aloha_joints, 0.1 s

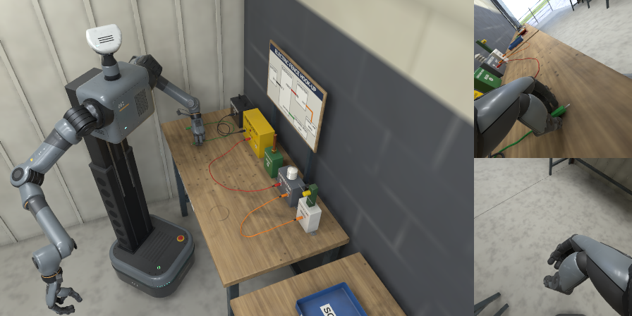R joints -33 52 22 93 50 -63 103, 310 -678 962, 47 33 -82, -30 -81 -50, 23, tips 17 27 123, 25 66 125, 6 67 124, -13 40 67. L joints -60 39 10 122 80 -45 -69, 167 379 876, -4 -1 -100, -75 67 2, 22, tips 17 -27 123, 25 -67 124, 6 -65 124, -13 -41 66. Torso joints 843. Base. Camera 1123 -968 2246, -34 65 -68, 89 46 -1
[-1.046, 0.677, 0.174, 2.132, 1.391, -0.788, -1.210, 0.23, 0.017, -0.027, 0.123, 0.025, -0.067, 0.124, 0.006, -0.065, 0.124, -0.013, -0.041, 0.066, -0.583, 0.909, 0.380, 1.630, 0.876, -1.106, 1.806, 0.24, 0.017, 0.027, 0.123, 0.025, 0.066, 0.125, 0.006, 0.067, 0.124, -0.013, 0.040, 0.067, 0.843, 0.000, 0.000, 0.000]

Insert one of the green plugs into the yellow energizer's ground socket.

[-1.046, 0.678, 0.171, 2.130, 1.386, -0.789, -1.205, 0.23, 0.017, -0.027, 0.123, 0.025, -0.067, 0.125, 0.006, -0.067, 0.125, -0.013, -0.041, 0.066, -0.584, 0.909, 0.381, 1.633, 0.875, -1.107, 1.808, 0.24, 0.016, 0.027, 0.123, 0.025, 0.066, 0.125, 0.006, 0.067, 0.124, -0.013, 0.041, 0.066, 0.843, 0.000, 0.000, 0.000]
